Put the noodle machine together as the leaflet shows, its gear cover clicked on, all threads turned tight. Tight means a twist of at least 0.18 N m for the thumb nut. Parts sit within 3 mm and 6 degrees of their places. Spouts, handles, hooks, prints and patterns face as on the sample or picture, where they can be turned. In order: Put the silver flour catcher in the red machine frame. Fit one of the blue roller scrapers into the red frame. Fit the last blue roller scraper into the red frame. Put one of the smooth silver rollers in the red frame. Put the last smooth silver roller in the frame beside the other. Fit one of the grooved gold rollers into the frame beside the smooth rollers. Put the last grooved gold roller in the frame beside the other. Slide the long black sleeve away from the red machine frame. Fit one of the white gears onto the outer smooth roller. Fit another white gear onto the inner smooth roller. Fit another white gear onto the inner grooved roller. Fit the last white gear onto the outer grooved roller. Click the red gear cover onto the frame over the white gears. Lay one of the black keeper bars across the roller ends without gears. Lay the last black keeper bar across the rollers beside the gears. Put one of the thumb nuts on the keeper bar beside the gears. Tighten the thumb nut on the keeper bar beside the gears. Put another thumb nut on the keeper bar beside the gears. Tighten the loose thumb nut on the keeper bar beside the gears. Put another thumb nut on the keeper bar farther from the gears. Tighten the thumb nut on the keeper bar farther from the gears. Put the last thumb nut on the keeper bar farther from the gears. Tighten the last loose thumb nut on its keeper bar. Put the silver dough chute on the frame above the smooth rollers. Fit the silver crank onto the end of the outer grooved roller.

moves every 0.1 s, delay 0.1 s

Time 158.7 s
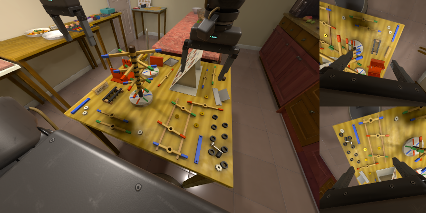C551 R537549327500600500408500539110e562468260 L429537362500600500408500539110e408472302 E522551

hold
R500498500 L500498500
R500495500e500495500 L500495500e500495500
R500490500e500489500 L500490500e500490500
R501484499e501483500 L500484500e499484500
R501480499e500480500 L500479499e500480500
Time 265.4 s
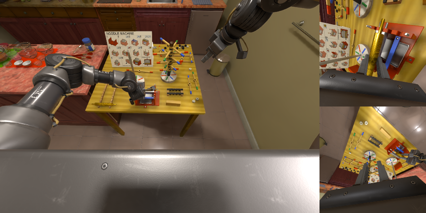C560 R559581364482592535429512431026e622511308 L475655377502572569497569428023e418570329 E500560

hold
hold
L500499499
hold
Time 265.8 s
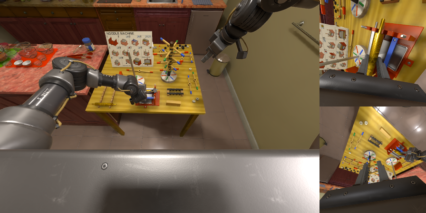C560 R559581364482592535429512431026e623511308 L476659377502572569497570428023e419571329 E500560

L500500499
L499502499501500503500
L498503499501500506500
L499504499
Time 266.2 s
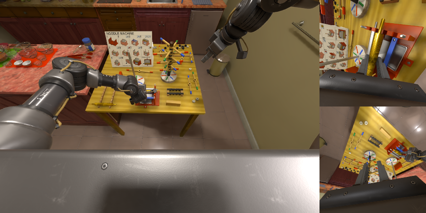C560 R559581364482592535429512431026e623511308 L475659377501571570496570429023e420572329 E500560

L499505499500500503500
L500505499
L502504499500500499500
L502503500500500497500
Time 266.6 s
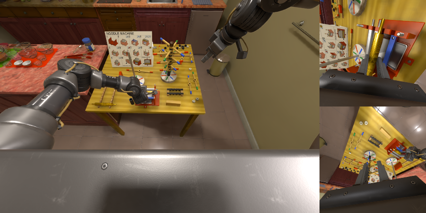C560 R559581364482592535429512431026e622511308 L475661377498571570493570429023e422573329 E500560

L501504500500500496500
L500504500500500496500
L500504500500500497500
L499505499500500498500
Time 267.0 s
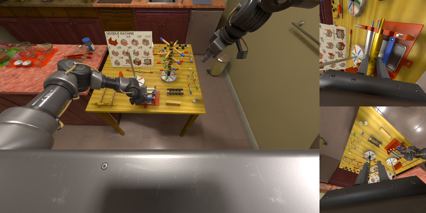C560 R559581364482592535429512431026e623511308 L476663377501572570496570428023e420573329 E500560

L499505499
L499506500
L499506500
L500506500
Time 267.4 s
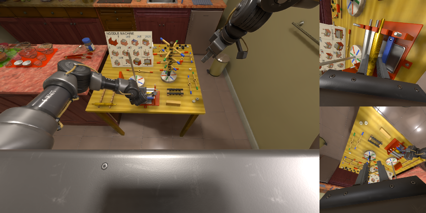C560 R559581364482592535429512431026e623511308 L475665377502572570497570428023e421574328 E500560

L500505499
L500505499
L500506499
L500506500
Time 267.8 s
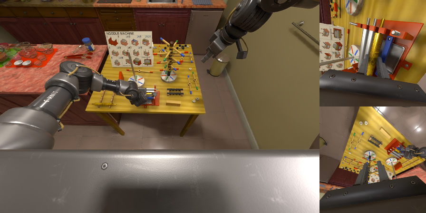C560 R559581364482592535429512431026e623511308 L475668377502572570497570428023e421575328 E500560

L500505500
hold
hold
hold
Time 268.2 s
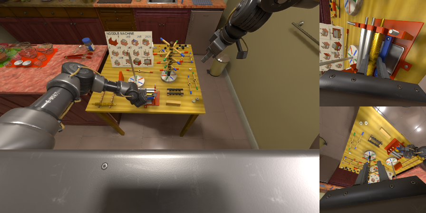C560 R559581364482592535429512431026e623511308 L475669377502571570497570429023e422576328 E500560

L500500500500500500500
hold
hold
hold
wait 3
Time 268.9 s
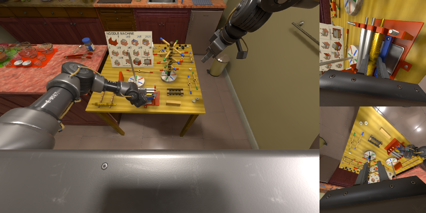C560 R559581364482592535429512431026e623511308 L475669377502571570497570429023e422576328 E500560

hold
L500499500500500500510
L500500500500500500508
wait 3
L500495496
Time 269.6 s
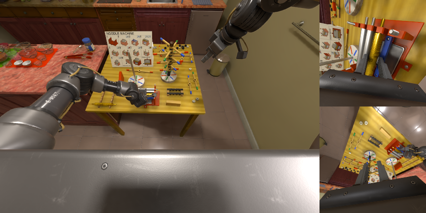C560 R559581364482592535429512431026e622511308 L475669377502571570497570429031e422576328 E500560

L500487491
L500478490
L500473491
L499472495
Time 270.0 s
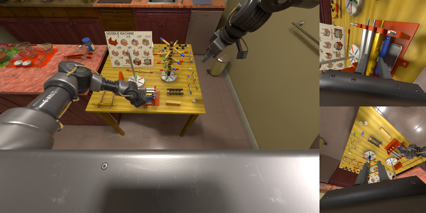C560 R559581364482592535429512431026e623511308 L475663374502571570497570429031e419573328 E500560

L500476496
L500485498499500500500
L500493499
hold
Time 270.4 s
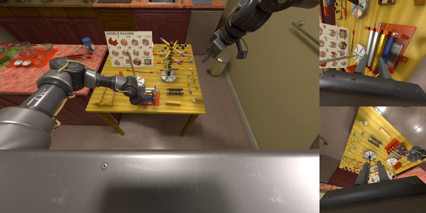C560 R559581364482592535429512431026e622511308 L475655373502572570497570428031e417570329 E500560

hold
L499499500500500500505
L492492499498500500500
L483484497495500500500
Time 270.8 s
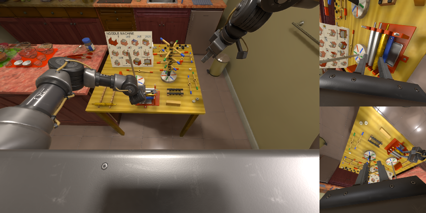C560 R559581364482592535429512431026e622511308 L474654373502572569497569428036e415570329 E500560

L471477496491500500500
L460476494488500500500
L450479494486500500500
L445486493486500500500
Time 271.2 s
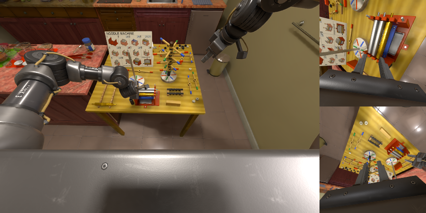C560 R559581364482592535429512431026e622511308 L463646371502580560497560420036e406563328 E500560

L442494492486500500500
L442499491486500501500
L441503492485500501500
L442507492485500500500
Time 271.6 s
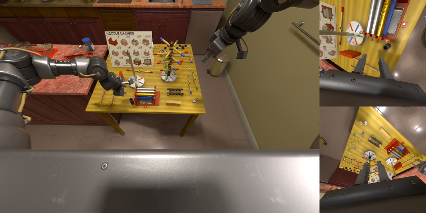C560 R559581364482592535429512431026e623511308 L438644368502591542497542409036e385554318 E500560

L442510492486500500500
L443512492486500500500
L443514492486500501500e485495488
L444516492486500501500
